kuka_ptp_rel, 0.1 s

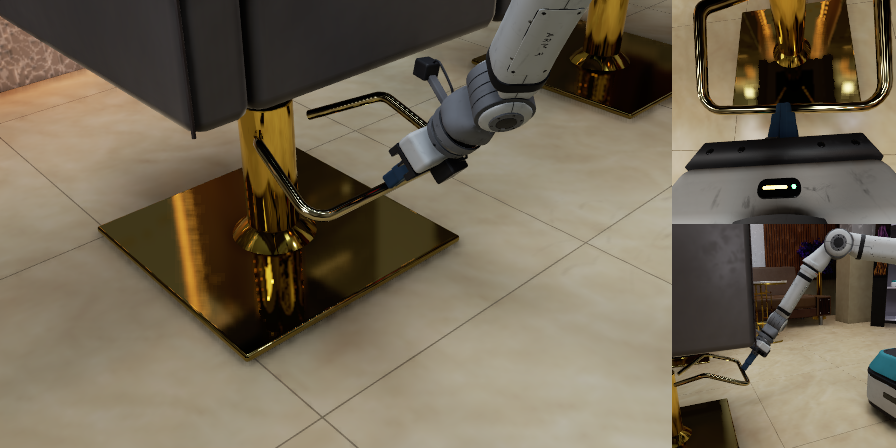R joints 29 73 74 95 24 61, 760 -284 248, 67 9 -74, 7 -100 -6, 0. Torso joints 44. Camera 93 382 791, 64 -54 -55, -65 -76 -3

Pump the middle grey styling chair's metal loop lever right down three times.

PTP_REL {A1 0.04, A2 -0.96, A3 0.90, A4 0.08, A5 0.03, A6 -0.12}
GRIP(0.4)
